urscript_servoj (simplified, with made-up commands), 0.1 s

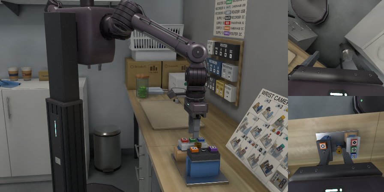R joints 75 134 -110 79 -61 15 77, -23 -700 902, 0 0 -100, 63 78 0, 39. L joints -30 116 12 108 -63 15 121, 410 421 975, 0 0 -100, 0 100 0, 110. Torso joints 768. Base. Camera -879 -1234 1284, 72 65 -24, 67 -74 0
right: servoj([1.3158, 2.3303, -1.9254, 1.3857, -1.0636, 0.2669, 1.3479])
right: rq_move(165)
left: servoj([-0.5280, 2.0236, 0.2059, 1.8868, -1.1044, 0.2591, 2.1156])
left: rq_move(0)
set_torso([0.768])
set_base([0.000, 0.000, 0.0000])

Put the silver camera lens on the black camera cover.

right: servoj([1.3329, 2.3557, -1.8917, 1.5561, -1.0763, 0.1804, 1.4197])
left: servoj([-0.5259, 2.0231, 0.2054, 1.8872, -1.1057, 0.2598, 2.1151])
set_base([0.000, 0.000, -0.0001])
